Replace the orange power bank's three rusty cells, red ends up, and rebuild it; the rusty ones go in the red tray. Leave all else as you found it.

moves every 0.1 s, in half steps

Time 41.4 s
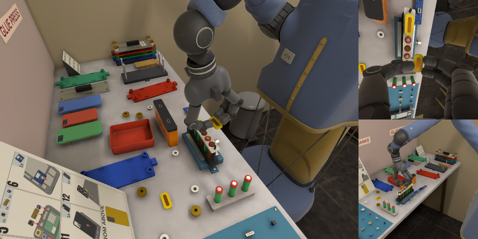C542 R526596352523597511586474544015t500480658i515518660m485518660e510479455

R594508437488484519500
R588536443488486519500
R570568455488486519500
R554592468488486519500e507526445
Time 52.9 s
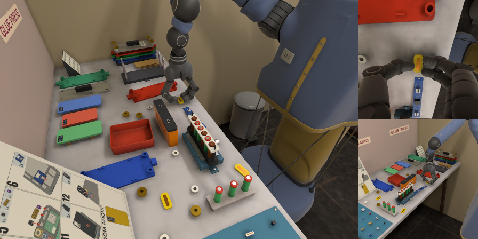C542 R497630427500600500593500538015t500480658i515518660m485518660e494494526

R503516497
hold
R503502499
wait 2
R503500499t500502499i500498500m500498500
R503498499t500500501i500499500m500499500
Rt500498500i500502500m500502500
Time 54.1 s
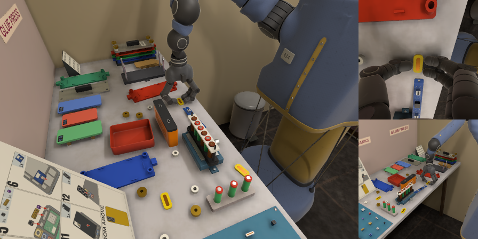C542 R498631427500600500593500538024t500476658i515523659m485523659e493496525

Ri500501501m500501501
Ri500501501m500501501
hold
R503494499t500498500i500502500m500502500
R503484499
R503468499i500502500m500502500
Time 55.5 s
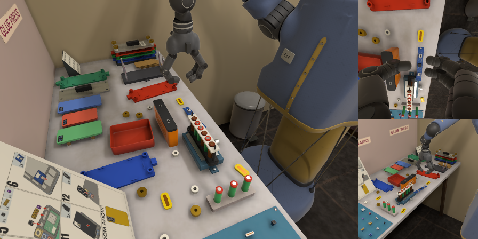C542 R503596410500600500593500538029t500473658i515526660m485525660e506477518

R532482388e496488397
R534494384e496494393
R535498387e497500395
R535500385e500502392
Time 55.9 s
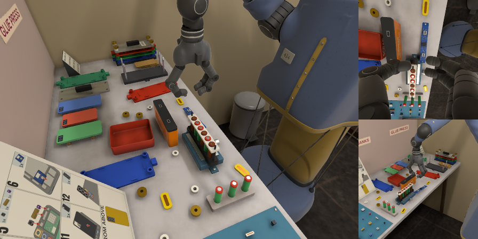C542 R509595386500600501593499538029t500473658i515526660m485525660e507474495

R532506388e499508394
R532512388e501514395
R528524403e499522407
R524536424e494528424
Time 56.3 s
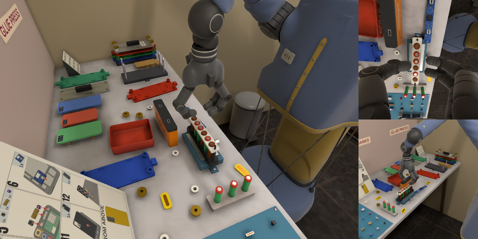C542 R515599365500600501593499538029t500473658i515526660m485525660e508476472

R514536454e489526452
R508530480
R502516494
R503504499
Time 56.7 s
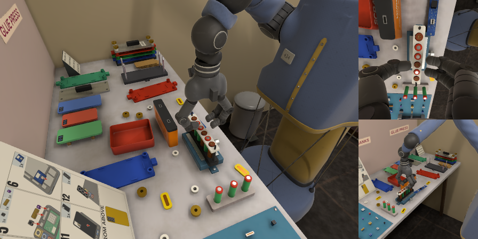C542 R516605361500600500593500538029t500473658i515526660m485525660e506480465

hold
hold
hold
hold
R501510498503500493500
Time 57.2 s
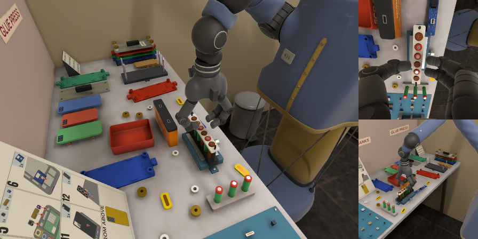C542 R516605360501600500593499538029t500473658i515526660m485525660e506480465

R499520497505500487500
R499526497504500489500
R500522500
hold
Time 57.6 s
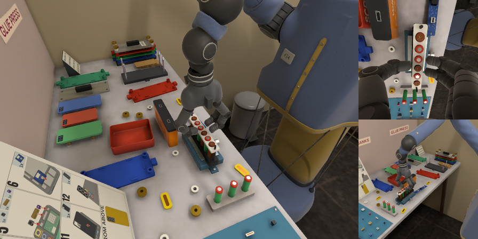C542 R516610360507600503592492538029t500473658i515526660m485525660e503485464

R504502500
hold
hold
Rt500505501i500496500m500496500
Ri500495500m500495500
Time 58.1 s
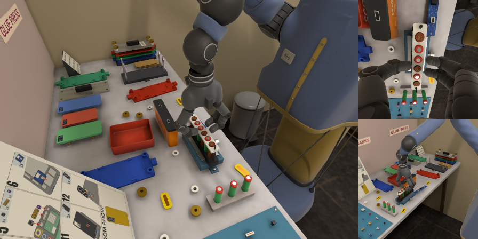C542 R516610360507600503592492538028t500474658i515525660m485525660e503485463

Rt500505500i500495500m500495500
Rt500499500i500495500m500495500
Rt500499499i500499500m500499500
Rt500503497i500498498m500498498
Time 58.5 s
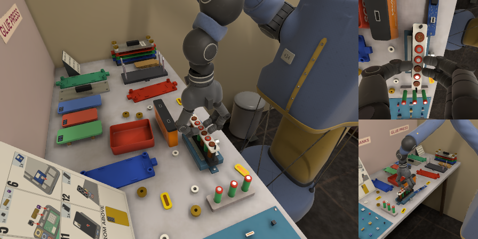C542 R516610360507600503592492538020t500477659i515519660m485519660e503485463

Rt500510495i500493496m500493496
Rt500512495i500490496m500490496
Ri500490496m500490496
Rt500512494
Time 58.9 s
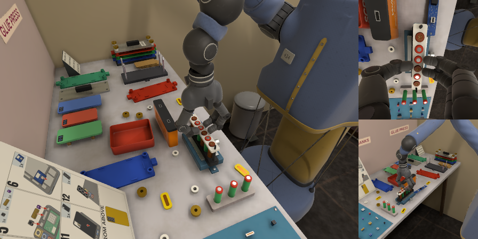C542 R516610360507600503592493538019t500478659i515519660m485520660e503485463

hold
Ri500490495
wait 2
R503500499499500502500
R503498499497500507500
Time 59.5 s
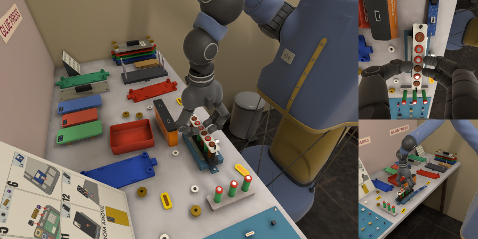C542 R516610360506600502592494538019t500478659i515520660m485520660e503485464

R504498500495500513500
R504494500496500511500
R504488500
R503484499
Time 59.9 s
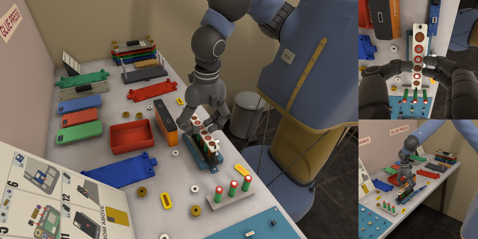C542 R516609360500600500593500538019t500478659i515519660m485519660e504483464

R503482499
hold
hold
hold
R501486498
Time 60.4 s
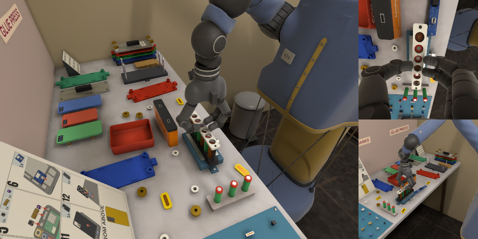C542 R516607360500600500593500538019t500478659i515519660m485519660e505482465

R501472498e512484503
R497456492
R490448483
R471454460
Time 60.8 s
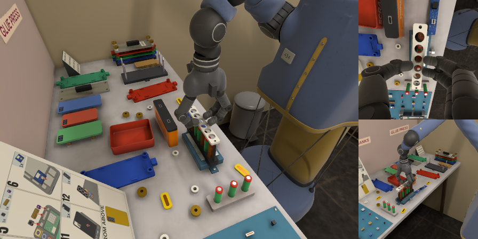C542 R515599359500600500593500538019t500478659i515519660m485519660e508478466

R453468440
R440486424
R436500423e515516426
R442526429
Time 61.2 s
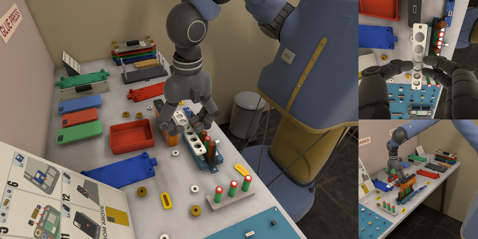C542 R503596345501600500593499538019t500478659i515519660m485519660e511479453

R451552439
R464580455
R475594471
R488598482
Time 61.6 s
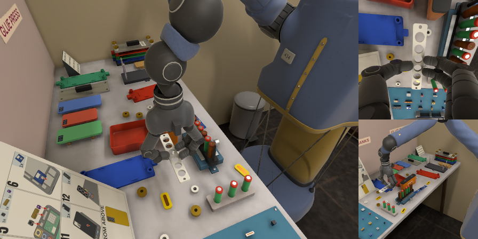C542 R494610335501600500593499538019t500478659i515519660m485519660e508490442

R497594492e474554474
R501578498
R503558499499500502500
R502538501
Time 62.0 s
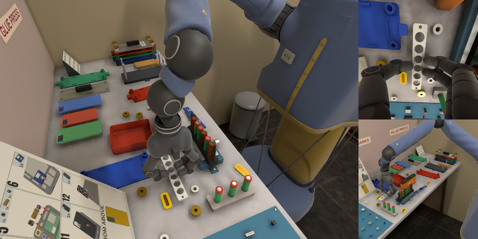C542 R493627334501600500593499538019t500478659i515519660m485519660e503499438

R502524501
R503510499
hold
hold
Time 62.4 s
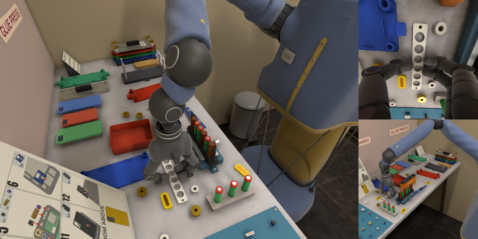C542 R494630334500600500593500538019t500478659i515519660m485519660e502501437

R503500499t500506497i500495498m500495498
R503498499t500500501i500499500m500499500
Rt500498500i500502500m500502500
Rt500497500i500503500m500503500
Rt500495500i500506500m500506500
Rt500496500
hold
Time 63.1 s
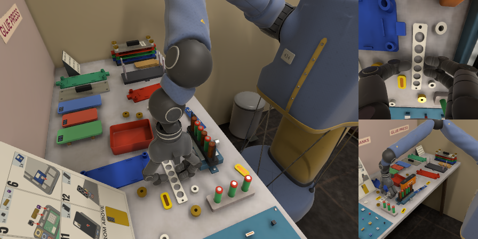C542 R494630334500600500593500538028t500473659i515524660m485524660e502501437

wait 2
Rt500501500
R502496501t500497500i500503500m500503500
R502486501t500490502i500512504m500512504
R503472499t500487509i500513511m500513511
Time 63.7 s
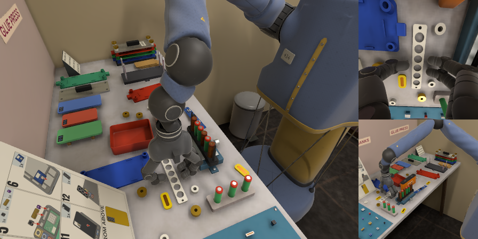C542 R493629334500600500593500538043t500466661i515532663m485532663e502500438

R503448499500502500500t500486512
R503428499500504500500i500508508m500508508
R506408500500510500500e525456512
R514396503500518500500t500498502
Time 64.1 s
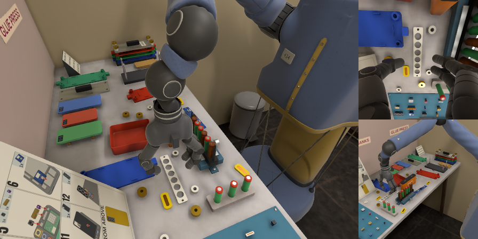C542 R494613334500600500594500533065t500455672i515543673m485543673e506493440

R525392508502522501500t500500501
R536398512502524501500t500501500
R557420519500524500500
R574444525500524500500t500500499e511470530
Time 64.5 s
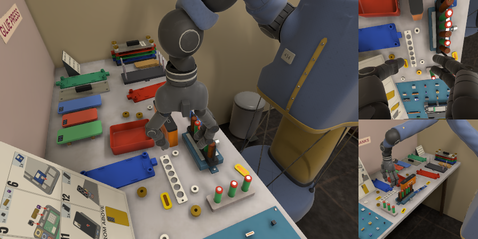C542 R503595337500600499599501516065t500455672i515543674m485543674e511483447

R589476531503524499500e502482527
R595500532503524499500e492498520
R579526528501520498500e480516511
R555540520501514498500
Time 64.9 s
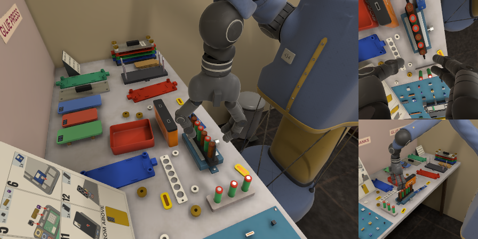C542 R520596344499600499600501500066t500455672i515543674m485543674e510481452

R529542509501508498500
R512532503
R504516500
R503504499
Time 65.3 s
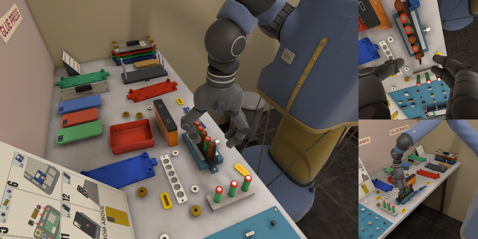C542 R522602345500600500600500498066t500455672i515543674m485543674e507485451

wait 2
Rt500504505i500494503m500494503
hold
Rt500505504m500494502
Rt500510501i500494502m500499502
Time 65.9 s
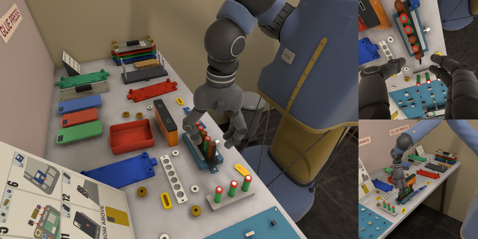C542 R522602345500600500600500498057t500459677i515538676m485538676e507485451

Rt500512501i500494502
Rt500512500i500494502
Rt500510500i500492501
Ri500491499
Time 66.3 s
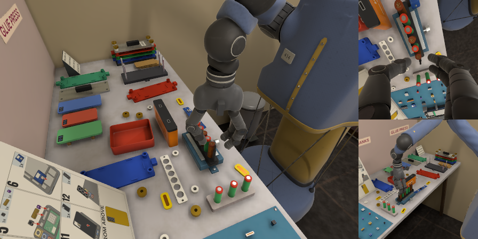C542 R522602345500600500600500498039t500473677i515531679m485539678e507485451

Ri500493499
hold
Ri500499500
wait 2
R503506499
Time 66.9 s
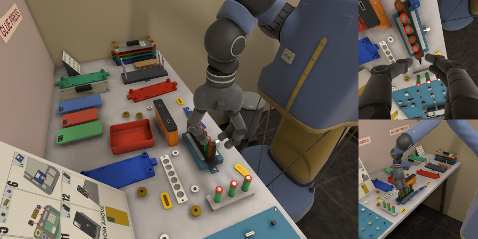C542 R522602345500600500600500498033t500476677i515525678m485539678e507485451

R503516499
R504526500
R504530500
R504528500
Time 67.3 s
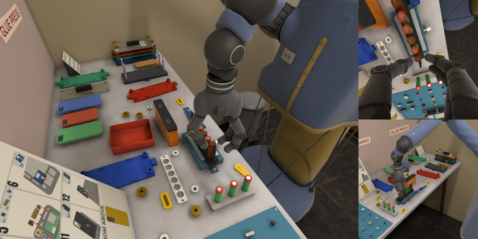C542 R522607345500600500600500498033t500476677i515525678m485539678e505488450

R503520499
R503510499
hold
hold
hold
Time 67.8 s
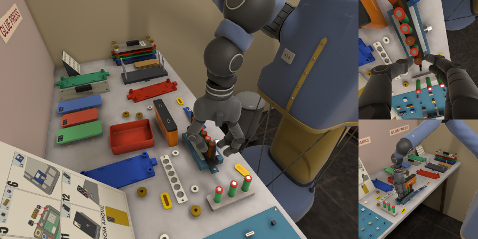C542 R522610345500600500600500498033t500476677i515525678m485539678e504490450

Rt500508499i500488500
hold
Rt500506500
Rt500505500i500495500
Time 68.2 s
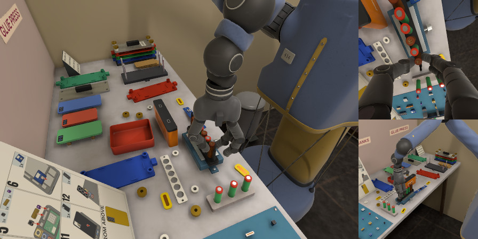C542 R522610345500600500600500498023t500482677i515516679m485539678e504490450

Rt500507499i500493499
Rt500509498i500490498
Rt500510498i500487497
Rt500511496i500485495
Rt500511495i500483493
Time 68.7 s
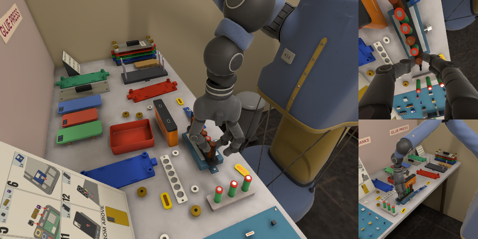C542 R522609345500600500600500498021t500484678i515515680m485539678e504490450

Rt500511494i500481491
hold
R503500499
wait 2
R503496499
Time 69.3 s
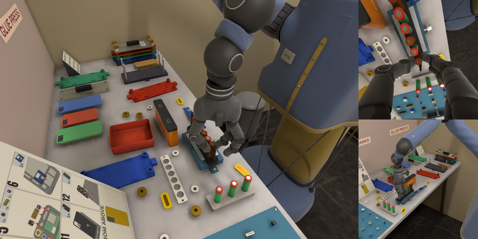C542 R522610345500600500600500498021t500483677i515514679m485539678e504490450

R503490499
R503484499
R503480499
R503478499
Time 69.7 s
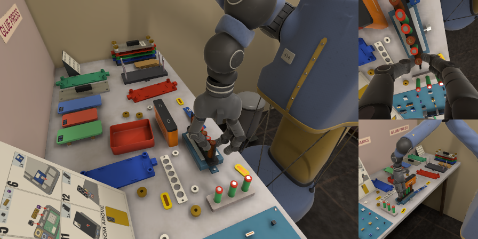C542 R522607345500600500600500498021t500483677i515514679m485539678e505489450

R503478499e511486500
R503486499e510490497
R503494499e503498497
Re497506497
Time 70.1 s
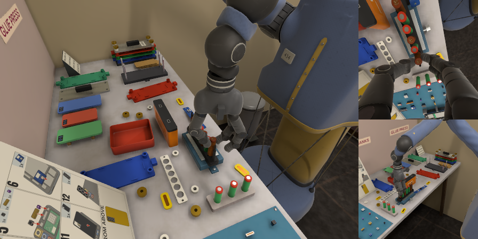C542 R522605345500600500600500498021t500483677i515514679m485539678e506486451

hold
hold
hold
R503484499
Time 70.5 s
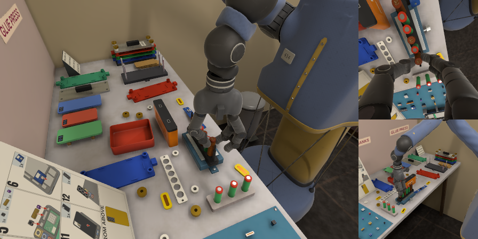C542 R522605345500600500600500498021t500483677i515514679m485539678e506486451

R503468499
R503442499
R500422500
R489414506
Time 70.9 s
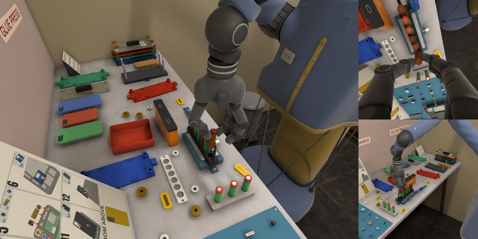C542 R521594345500600499600500498021t500483677i515514679m485539678e509482453

R471426514e523464524
R439444527e513472533
R415462539
R401480549
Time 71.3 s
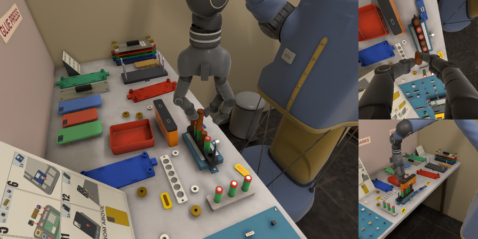C542 R510582350500600500600500498021t500483677i515514679m485539678e511476461

R397490552
R397496552
R399498548e488504530
R399498548e490504524
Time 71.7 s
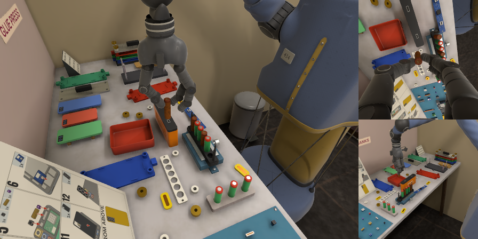C542 R488582361501600499600499498021t500483677i515514679m485539678e508477470

R399498548e489506522
R401506549
R403518549
R412542542
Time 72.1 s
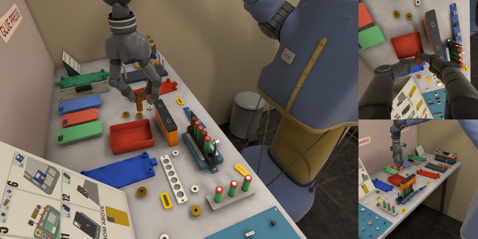C542 R466583371501600499600499498021t500483677i515514679m485539678e504479476

R428562536
R455578521
R479578509e468542498
R497562501e479530494
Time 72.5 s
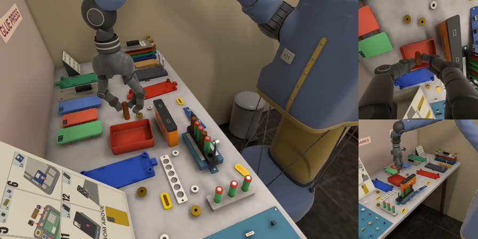C542 R455598376501600500600499498021t500483677i515514679m485539678e497487478

R504540500e483522495
R505516498
hold
hold
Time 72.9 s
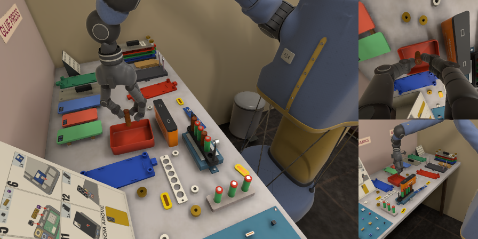C542 R455604376500600500600500498021t500483677i515514679m485539678e496489478

hold
R503506499
R503516499
R502530501
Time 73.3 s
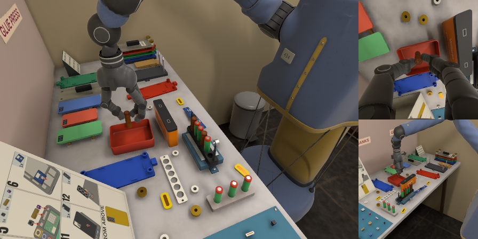C542 R455607376500600500600500498021t500483677i515514679m485539678e495490478

R502540501
R503538499
R503530497
R504520500
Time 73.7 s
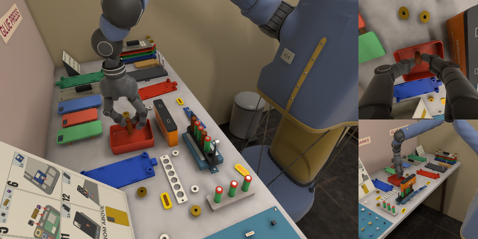C542 R455614376500600500600500498021t500483677i515514679m485539678e492495477

R504514500
hold
R503500499t500501500i500498499
Rt500502500i500496498
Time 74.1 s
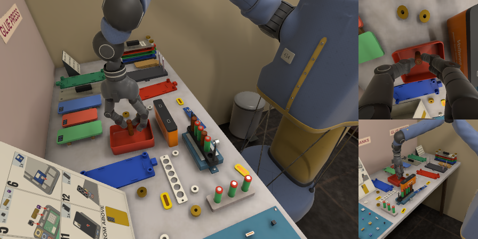C542 R455616376500600500600500498022t500483677i515515679m485539678e491496477

Rt500503500i500494497
Rt500495500i500506499
Rt500490499i500514499
Rt500486498i500515499
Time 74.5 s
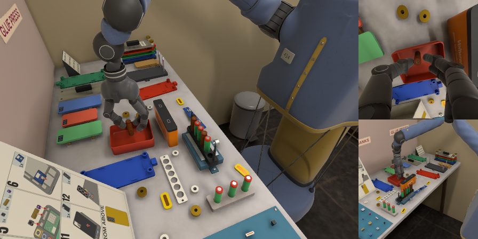C542 R455616376500600500600500498033t500475677i515523678m485539678e491496477

Rt500494499i500509501
Rt500502500i500500501
Rt500505501i500496501
Rt500504501i500496500
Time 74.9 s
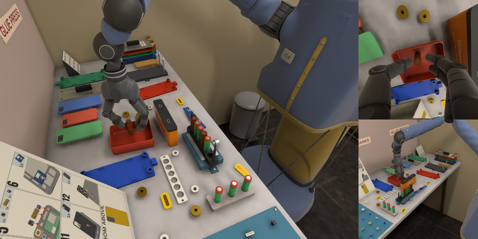C542 R455616376500600500600500498036t500474677i515526678m485539678e491496477

hold
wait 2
R503484499
R503468499
R505440498e521472496
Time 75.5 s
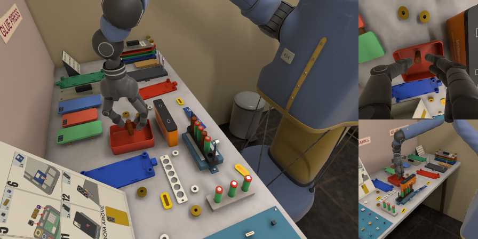C542 R455613376500600500600500498034t500476677i515525678m485539678e492495478

R512420496e528460494
R538412487e533456494
R563416478
R587438470
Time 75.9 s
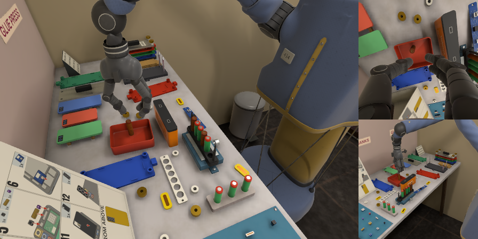C542 R462597374500600499600500498034t500476677i515525678m485539678e499485478

R600460465
R610482462
R613494461e512490475
R614498462
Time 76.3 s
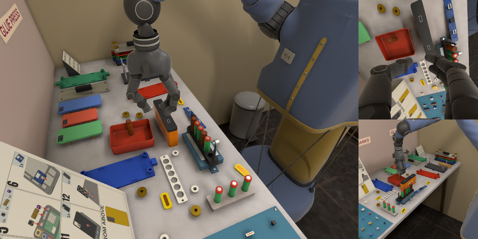C542 R483592367499600500600501498034t500476677i515525678m485539678e503481475

R614498462
R613504461
R612514463e507506460
R597528468501500498500
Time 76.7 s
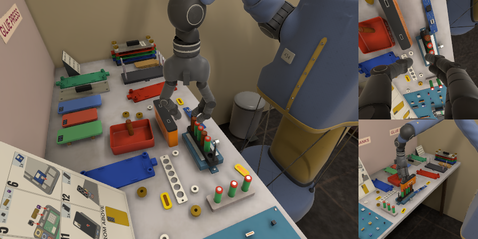C542 R506593359499600500600501498034t500476677i515525678m485539678e505480468

R578540473
R545540484
R522534494
R507516499
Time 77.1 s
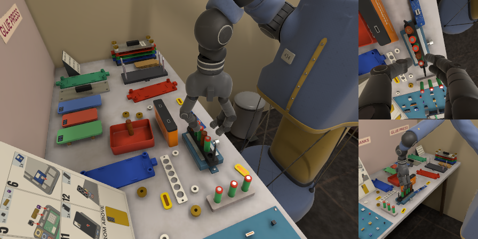C542 R517601356499600500600501498034t500476677i515525678m485539678e504483462

hold
hold
R503506499
R503516499
